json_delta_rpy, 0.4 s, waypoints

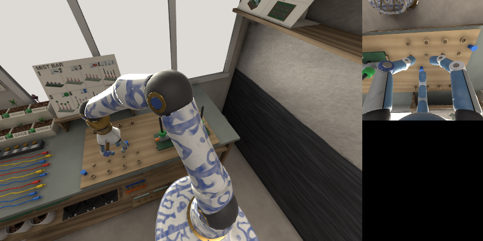R 428 289 931, 0 0 -100, 54 84 0, 35, tips 0 -26 147, 22 13 146, -22 13 147. Base. Camera 13 125 1514, 62 -22 -75, -34 -94 0

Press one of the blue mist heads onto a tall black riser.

{"arm": {"position": {"x": 12.5, "y": 146.1, "z": -52.7}, "rotation": {"roll": 0.2, "pitch": -0.3, "yaw": 15.7}, "thumb": {"thumb_x": 0.0, "thumb_y": -0.2, "thumb_z": 0.1}, "index": {"index_x": 0.2, "index_y": 0.2, "index_z": 0.1}, "middle": {"middle_x": -0.3, "middle_y": 0.1, "middle_z": 0.1}}}
